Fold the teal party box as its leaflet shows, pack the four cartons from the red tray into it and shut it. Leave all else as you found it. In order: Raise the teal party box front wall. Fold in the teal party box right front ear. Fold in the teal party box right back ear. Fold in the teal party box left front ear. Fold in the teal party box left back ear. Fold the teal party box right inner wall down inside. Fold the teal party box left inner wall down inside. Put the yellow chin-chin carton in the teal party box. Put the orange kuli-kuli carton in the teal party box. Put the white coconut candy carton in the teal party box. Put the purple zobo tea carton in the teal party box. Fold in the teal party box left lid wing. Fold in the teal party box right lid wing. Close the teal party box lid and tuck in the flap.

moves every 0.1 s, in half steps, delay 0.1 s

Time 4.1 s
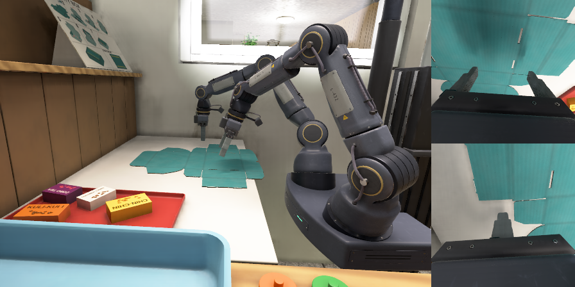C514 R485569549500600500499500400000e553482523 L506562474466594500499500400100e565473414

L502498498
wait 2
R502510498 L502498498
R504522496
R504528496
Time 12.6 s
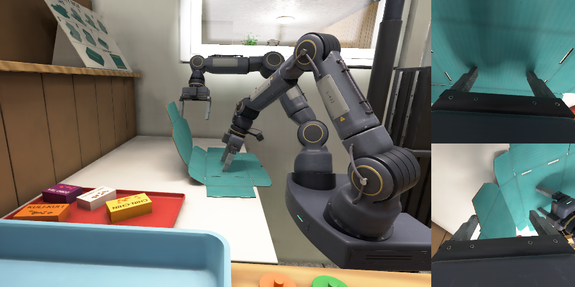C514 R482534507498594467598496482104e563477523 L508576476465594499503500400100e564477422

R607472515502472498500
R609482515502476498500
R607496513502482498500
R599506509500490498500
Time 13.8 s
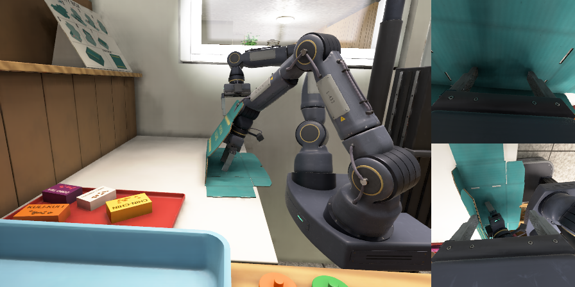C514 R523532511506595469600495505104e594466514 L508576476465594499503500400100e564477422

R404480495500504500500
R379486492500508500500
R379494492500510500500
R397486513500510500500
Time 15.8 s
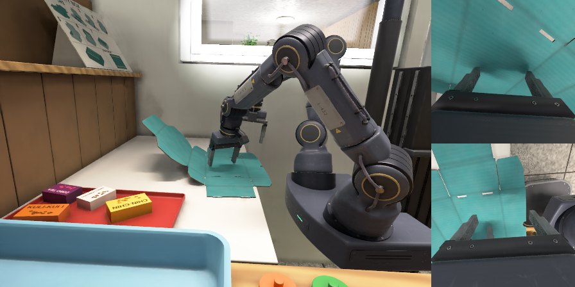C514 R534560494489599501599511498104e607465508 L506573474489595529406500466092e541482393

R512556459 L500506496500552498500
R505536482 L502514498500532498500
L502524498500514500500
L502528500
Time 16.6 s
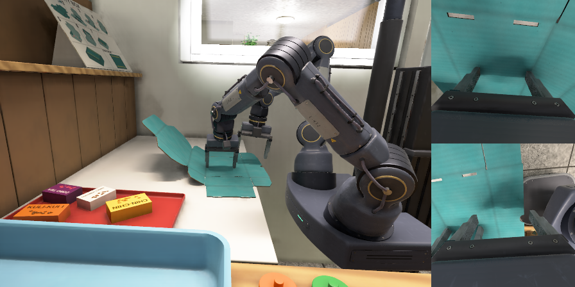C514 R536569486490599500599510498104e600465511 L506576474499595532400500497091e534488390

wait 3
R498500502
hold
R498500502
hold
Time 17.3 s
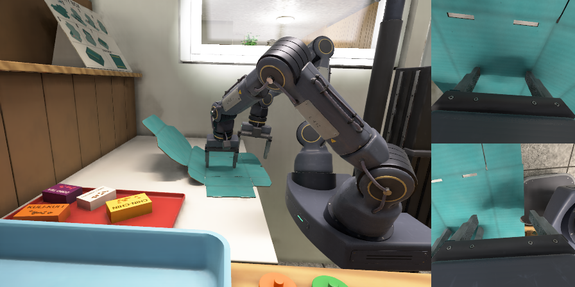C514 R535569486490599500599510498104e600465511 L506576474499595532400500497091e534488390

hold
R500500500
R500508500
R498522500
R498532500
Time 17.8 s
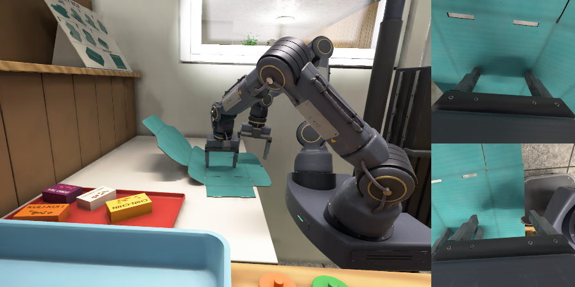C514 R535572486490599500599510498104e597465513 L506576474499595532400500497091e534488390

R498536500
R494528498500502500500
R490514499
R486504501
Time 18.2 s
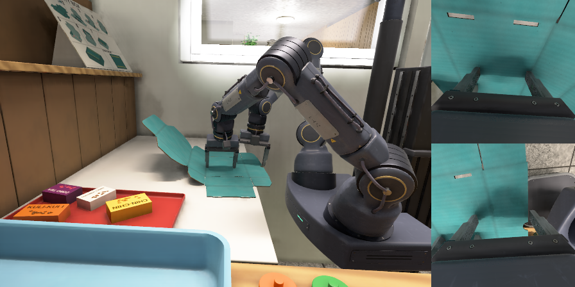C514 R534577486490599500599510497104e590467516 L506576474499595532400500497091e534488390

R484500501
R484496501496500502500
R484490501492500504500
R500500500500500500500 L500500500500500500500
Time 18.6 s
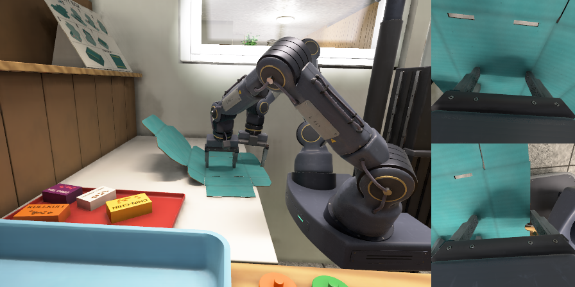C514 R533577487491600498600509497105e589467516 L505576474499595532400500497092e534488390

hold
hold
hold
hold
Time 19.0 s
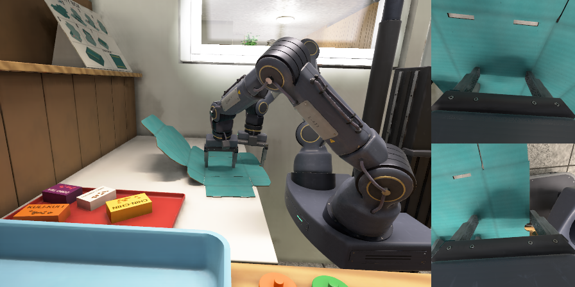C514 R533578487492600499600508497104e588467517 L505576474499595532400500497092e535488390

R498494498496500504500 L506516500
R494488498490500504500 L508528498498500500500
R492490498482500505500 L510532498
R494494500476500503500
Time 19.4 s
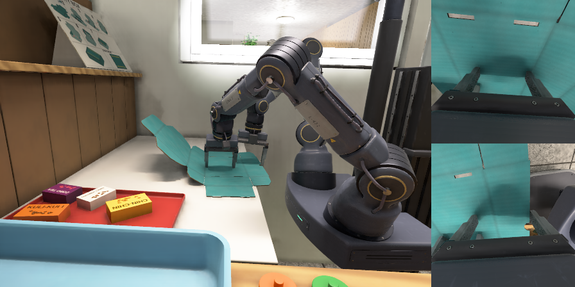C514 R533577486490599492599510497105e592466515 L505576474499595532400499497092e534488390

R494496500474500501500
R494494500476498501500
R494494496480492503500
R494494494484486503500
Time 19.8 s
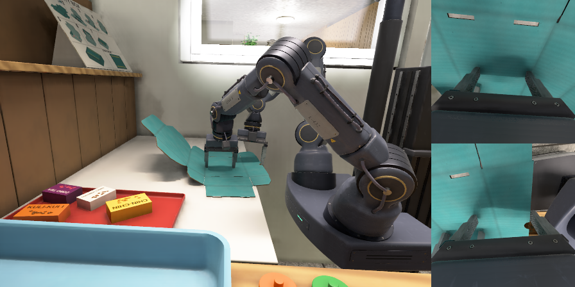C514 R533576486490596475600510498104e594466514 L505576474499595532400500497092e534488390

R494494494484484501500
R494492494486484501500
R492486494492488502500
R490480497496494502500
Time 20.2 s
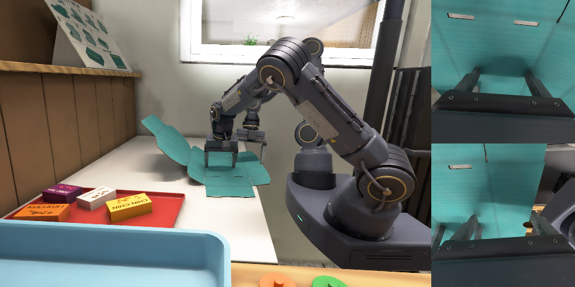C514 R533575485494594466599509508105e592466515 L505576474499595532400500497092e534488390

R488476499
R484474501
R482474501
R482474501500502502500
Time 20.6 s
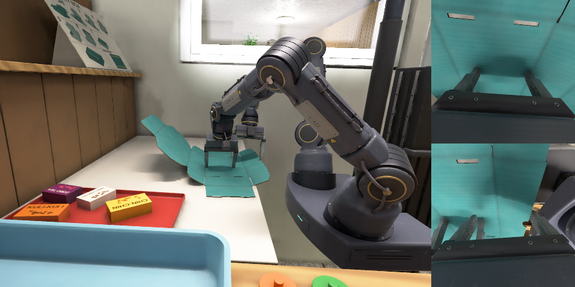C514 R531570485494593465599509508105e594466514 L505576474499595532400500497092e534488390

R484482501
R490492501
hold
hold
R480490501508506494500
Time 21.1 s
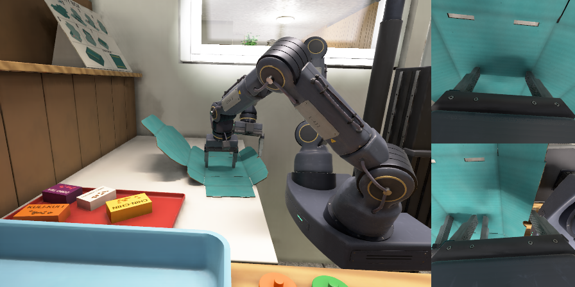C514 R530568485494594465599509508105e595466513 L505576474499595532400500497092e534488390

R464482500515510485500
R450480499513508489500
R444484497506504498500
R440492497
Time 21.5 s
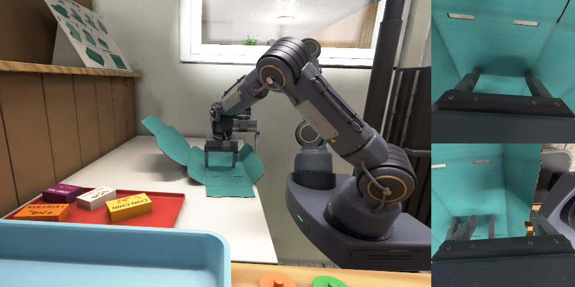C514 R523565485502596473600499503105e586468518 L505576474499595532400500497092e534488390

R440500497
R446508497
R456512498
R474508499
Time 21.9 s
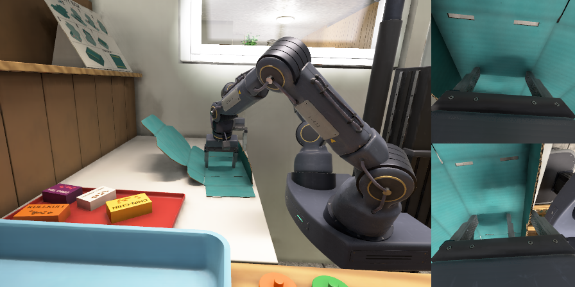C514 R512565484502596473600499503104e576472522 L505576474499595532400500497092e534488390

hold
hold
hold
R524494501
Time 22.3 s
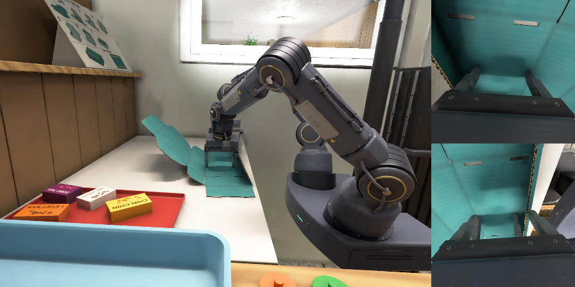C514 R510565484501596473600500503104e575472522 L505576474499595532400500497092e534488390

R550486501
R558480503
R552474507
R541456514
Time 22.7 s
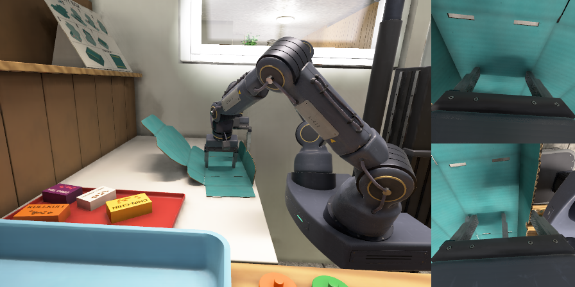C514 R520562485500596473600501503104e587468518 L505576474499595532400500497092e534488390

R529440525498500500483
R520454541496500498500
R515478555494500498465
R513494563492500498500 L510528498
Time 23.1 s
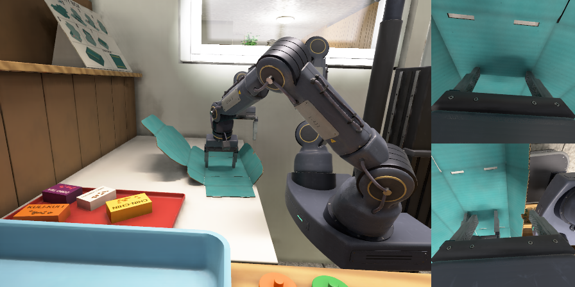C514 R525553493500596471600501502089e597465512 L505576474499595532400500497092e534488390

R513496567490500501462 L510526498
R513498565492500500500 L510524498
R513496565492500498473 L510522498
R513496567492500498500
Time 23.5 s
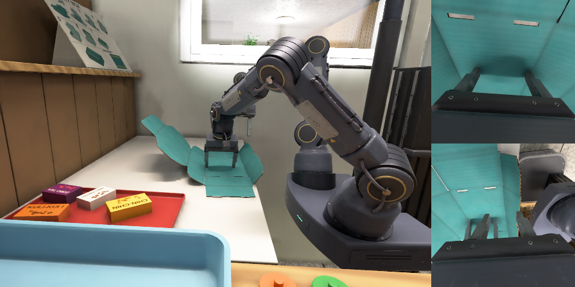C514 R528552508500593464600500502037e597465512 L505576474499595532400500497092e535488390

R513498565492500500481
R515506561494500500500
R515512559494500498490
R515524553
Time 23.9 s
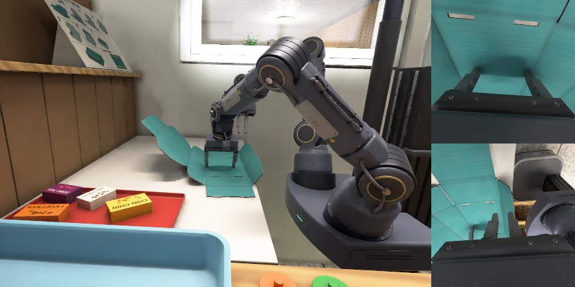C514 R530553522501591459600500502009e593466514 L505576474499595532400500497092e535488390

R514536549498500500491
R516544545
R516542539
R511526523
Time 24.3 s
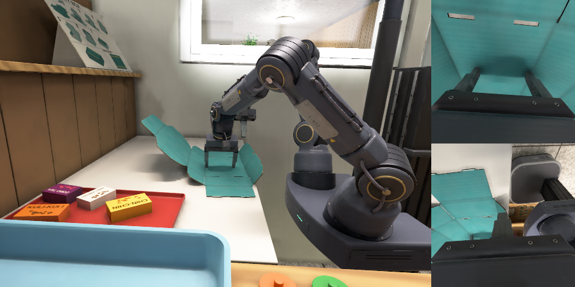C514 R533562532501590457600500502000e589468519 L505576474499595532400500497092e535488390

R504508506502500500500
hold
hold
hold
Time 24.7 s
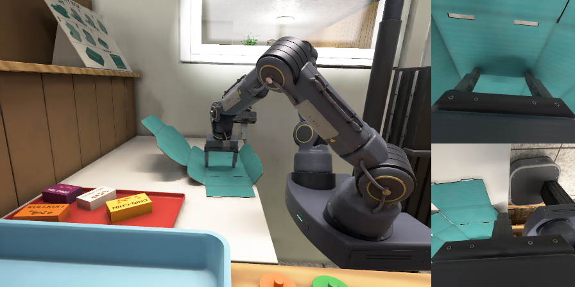C514 R534563533501591458600500502000e588468520 L505576474499595532400500497092e535488390

hold
hold
R504498498
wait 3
R506516494
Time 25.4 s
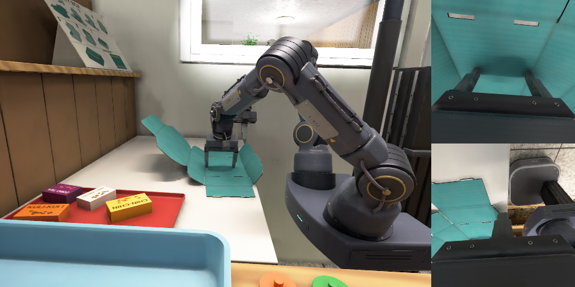C514 R534563533501591458600500502000e589468519 L505576474499595532400500497092e535488390

R510532492500498500500
R511538489
R509534490500498500500
R507520486
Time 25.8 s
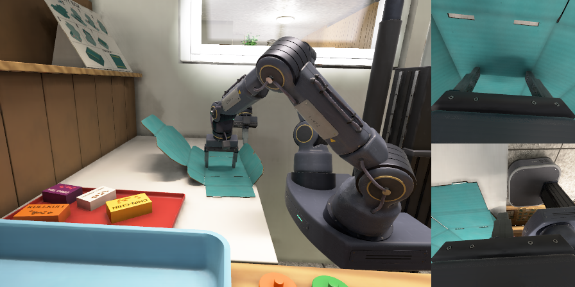C514 R536570531501591458600500504000e587469521 L505576474499595532400500497092e535488390

R501504484
R499496480
R497494482
R489490485
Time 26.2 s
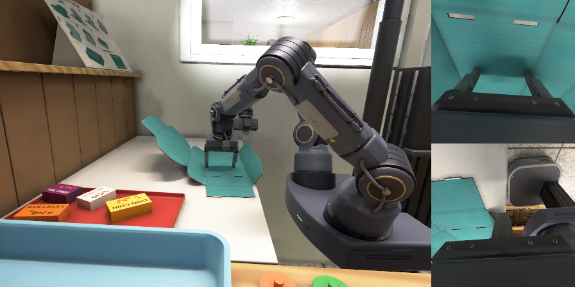C514 R535571528501591458600500504000e587469520 L505576474499595532400500497092e535488390

R481486483
R477482479
R475482471
R470480461
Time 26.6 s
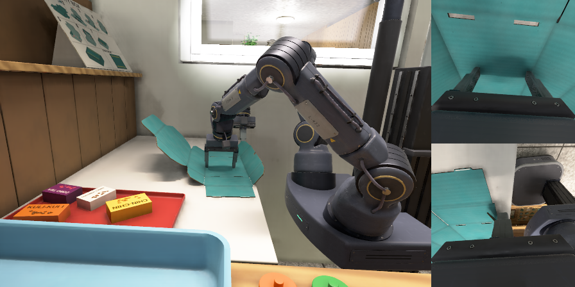C514 R531567524501591458600500504000e587469520 L505576474499595532400500497092e535488390

R467478450
R473480437
R481486431
R488496426
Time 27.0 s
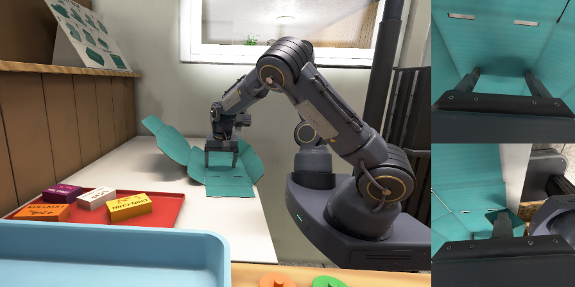C514 R525564512502591458600500504000e587468519 L505576474499595532400500497092e535488390

R496506426
R509518435
R519524445
R524526461
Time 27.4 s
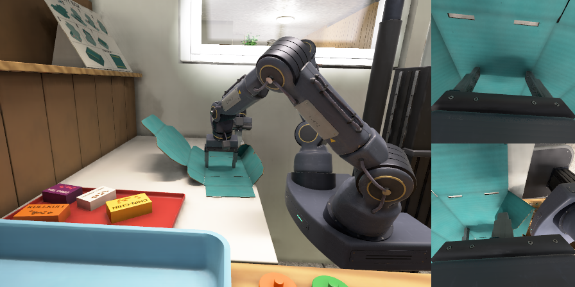C514 R525567498502591458600500504000e588468518 L505576474499595532400500497092e535488390

R527526473
R517516487
R508504496
hold
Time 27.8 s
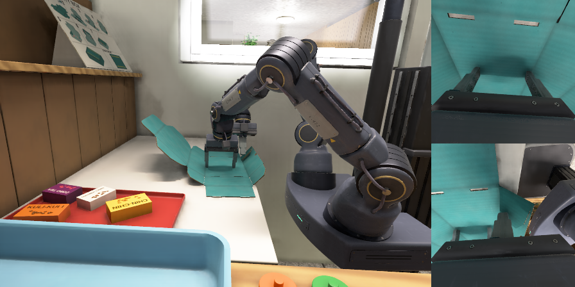C514 R529570495501591458600500504000e588467517 L505576474499595532400500497092e535488390

hold
R501470512
R501438524
R511422529
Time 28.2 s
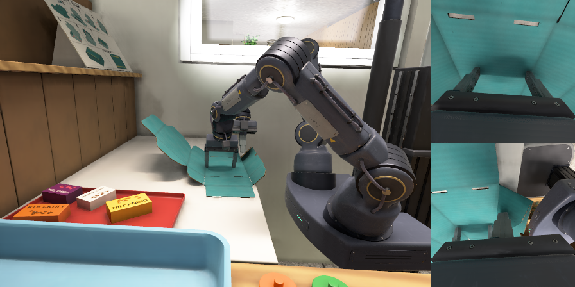C514 R529564497501591458600500504000e592466515 L505576474499595532400500497092e535488390

R520424533498500500500
R498444540496500498500
R464468548492500498500
R437488555490500499500
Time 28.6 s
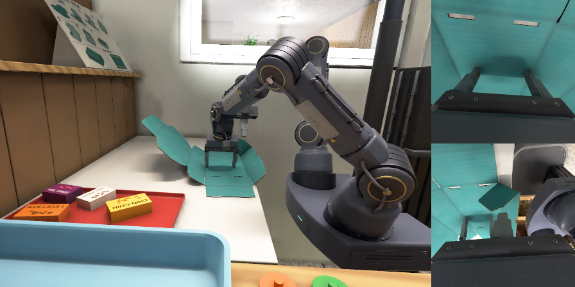C514 R527552506502589455600500503000e595466513 L505576474499595532400500497091e535488390

R423498560488498501500e423530562
R417502560488500501500e419540566
R417504560488500501500
R417508554488500501500
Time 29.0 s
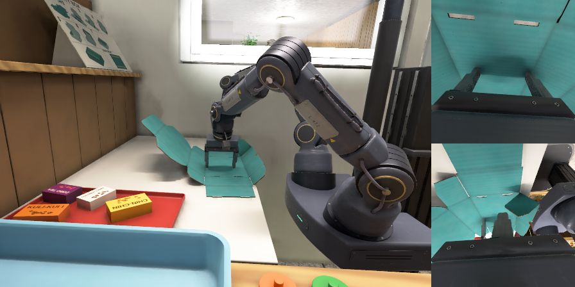C514 R510552519502585448600500504000e578473526 L505576474499595532400500497091e535488390

R420514548490500501500
R426522534494500500500
R427530524
R431538517498502500500
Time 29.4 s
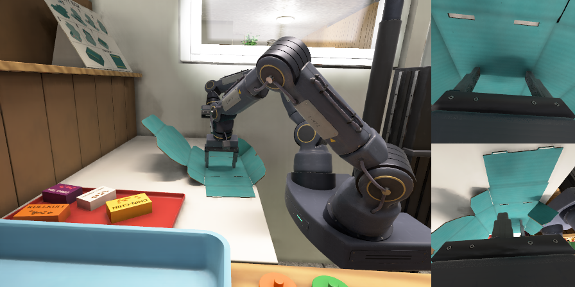C514 R493557528503582443600500504000e562485536 L505576474499595532400500497091e535488390

R430542512
R432544511
R436542509502500502500
R462526504
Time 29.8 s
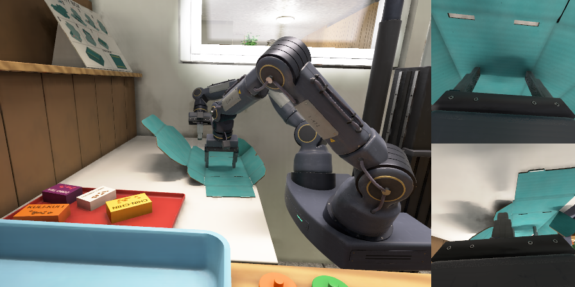C514 R479566531503582442600500504000e548498539 L505576474499595532400500497091e535488390

hold
hold
R502498500
hold
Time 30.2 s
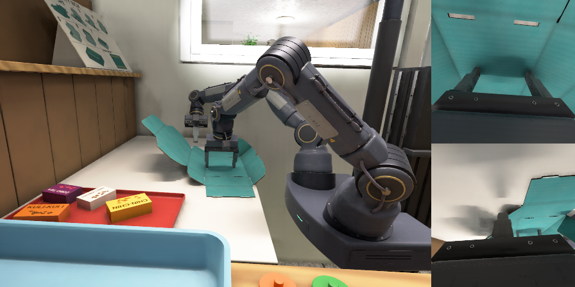C514 R477568531502582443600500504000e547500539 L505576474499595532400500497091e535488390

R502502498
R502514492
R501528488
R499534488
R501534486
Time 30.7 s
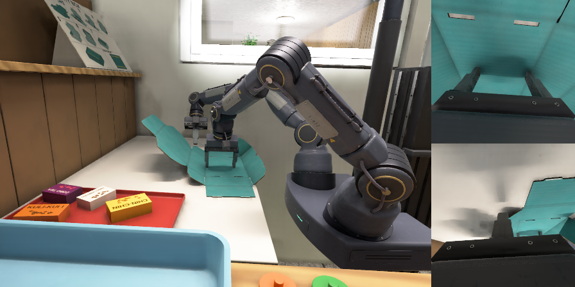C514 R477572530502582443600500504000e546501539 L505576474499595532400500497091e535488390

R501520484
R503504482
R503494482
R507492482
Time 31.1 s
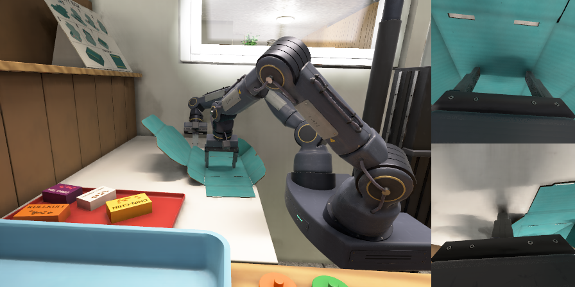C514 R477575526502582443600500504000e546500539 L505576474499595532400500497091e535488390

R509484486
R513476487
R517470481
R519468475
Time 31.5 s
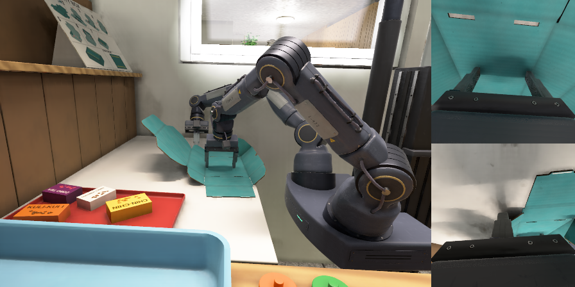C514 R479572525502582443600500504000e549496537 L505576474499595531400500497091e535488390

R524466461 L508522500
R528466453
R527470441
R525478433
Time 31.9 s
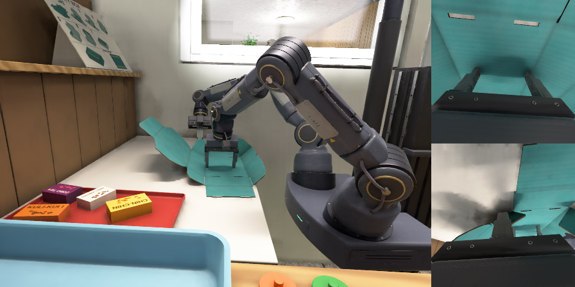C514 R484565516502582443600500504000e555489534 L505576474499595531400500497091e535488390

R520490425
R516502427
R509516433
R501528444
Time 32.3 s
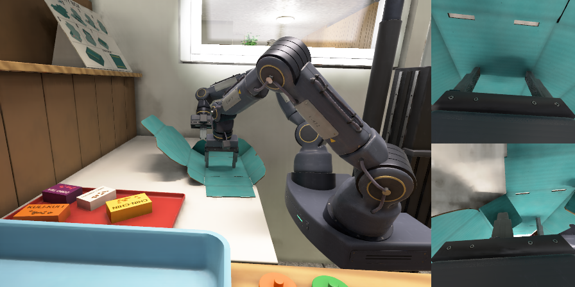C514 R487564501502582443600500504000e557484531 L505576474499595531400500497091e535488390

R496534458
R493534472
R495520486
hold
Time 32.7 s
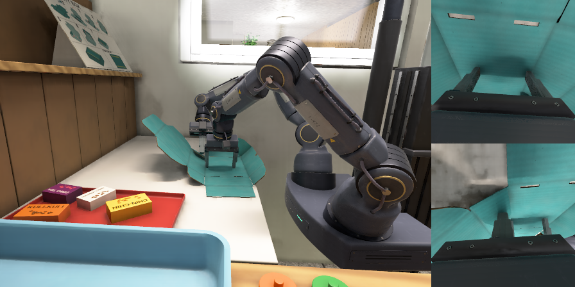C514 R486571493502582443600500504000e554486530 L505576474499595531400500497091e535488390

hold
R502500500
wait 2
R493468512
R481436525
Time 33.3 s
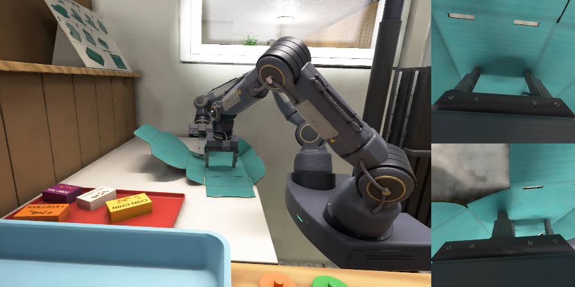C514 R486571493502582443600500504000e554486530 L505576474499595532400500497091e535488390

R463422530
R459434524502500500517
R487454511506500500500
R522472495510500501536
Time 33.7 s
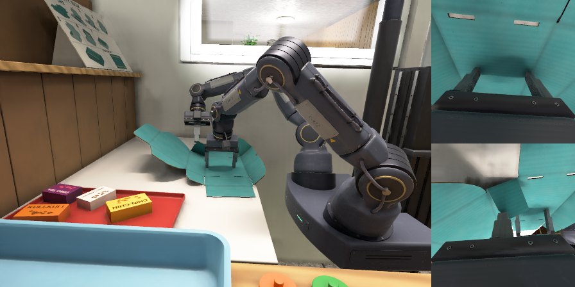C514 R479557499502583444600500504000e553485529 L505576474499595531400500497091e535488390

R547482486514500501500
R557490481516500501540
R561492479518500501532
R561492479518500499537
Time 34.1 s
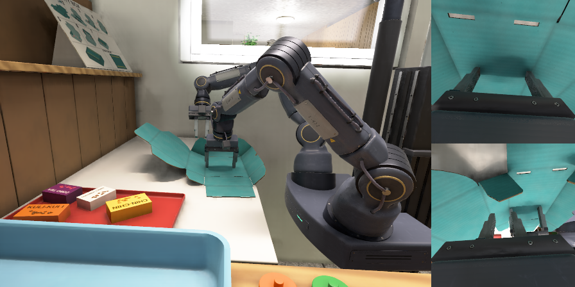C514 R489553496501588453600501503045e564477524 L505576474499595531400500497091e535488390

R561492479516500499500
R561494481516500501523
R555504479514500501500
R549516478512500499500
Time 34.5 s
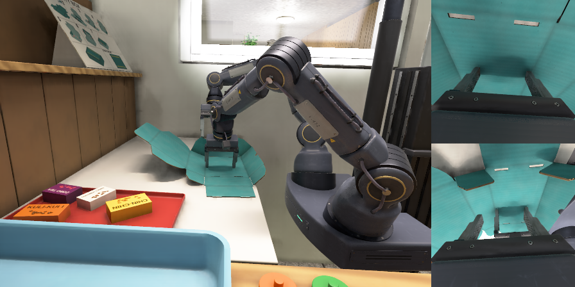C514 R501552492500593464600501503090e575471520 L505576474499595532400500497091e535488390

R539538476508500500500
R529556477504500500500
R523568475
R521572475
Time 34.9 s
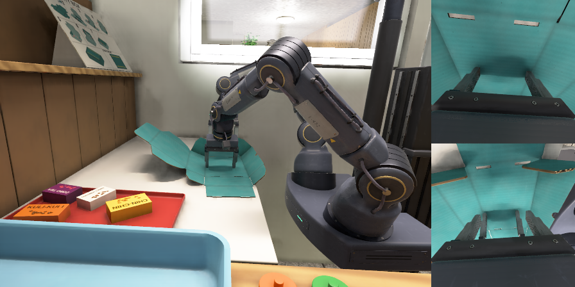C514 R509562487501595469600500503090e575470519 L505576474499595532400500497091e535488390

R515564481
R511554487 L508518500
R506542494 L508502500
R504532498 L508480498498500500484
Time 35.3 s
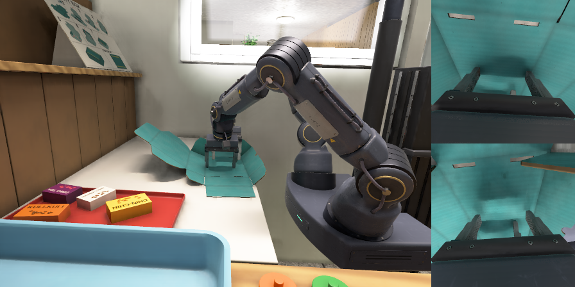C514 R511575483501595469600500503090e570473521 L505576474499595531400500497091e535488390

R502516498 L509446490500500500500
L509418482502500500466
L509406478
L513408473500500500460
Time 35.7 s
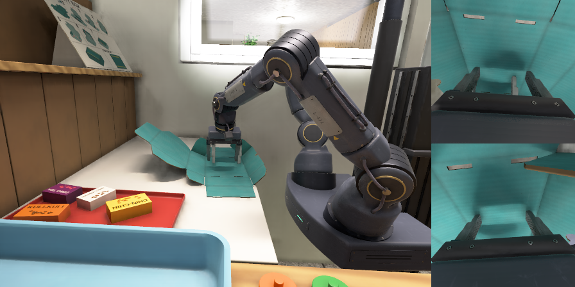C514 R511577483501595469600500503090e569473521 L507564471499595531400500497086e541482385

L520428465500500500466
L530450454502500500472
L541476442506500500500
L549494431508500500491
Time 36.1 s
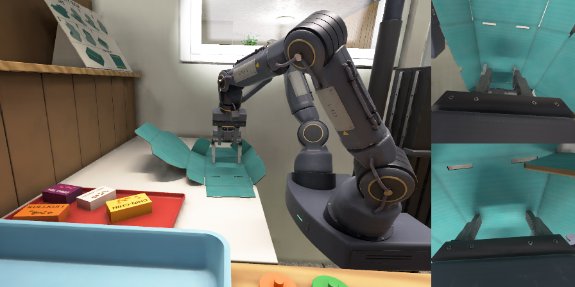C514 R511577483501595469600500503090e569473521 L512550463499595533400500497037e550475374

L553502429508500500500
L553504429506500500491
L554506427506500500500
L552508427506500500491
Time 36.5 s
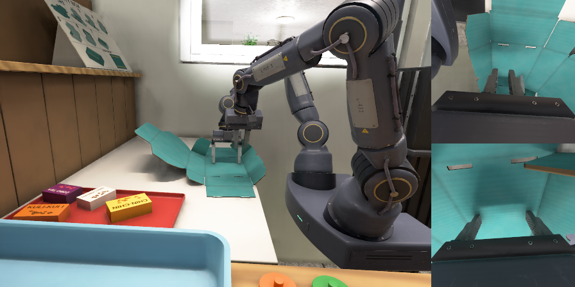C514 R511577483501595469600500503090e569473521 L523551447498593538400499497019e565471361

L549512431506500500500
L547518438506500500500
L538530450
L530542458502500498491
